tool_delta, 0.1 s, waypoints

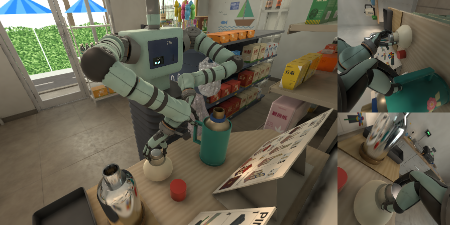R -66 466 429, -1 100 0, -94 -1 -33, 44, tips 13 11 104, 15 67 105, 3 67 105. L 104 400 558, 55 71 -44, 62 0 78, 12, tips 12 -26 104, 18 -50 106, 3 -50 105. Base. Camera 559, -2 53 85, 100 4 0

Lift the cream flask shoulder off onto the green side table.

R500500520501500505486t502543484i501471492m501483496 L500500500500500500488t504462479i498531482m501513494 B500501500
